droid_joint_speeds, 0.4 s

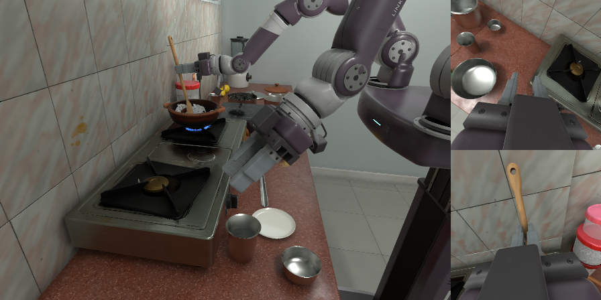R joints 2 36 43 61 2 -42 -1, 739 -211 341, 99 -5 -14, -5 -100 0, 11. L joints 24 4 40 115 0 -24 1, 457 367 281, 64 29 -71, 42 -91 1, 34. Torso joints 871. Base. Camera 415 739 511, 14 -88 -44, -99 -17 2

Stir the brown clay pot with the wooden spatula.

[0.33, -0.07, 0.00, 0.16, -1.43, -0.30, 0.84, 1.00, 0.00, 0.00, 0.00, 0.00, 0.00, 0.00, 0.00, 0.64, 0.000, 0.000, 0.000, 0.000]
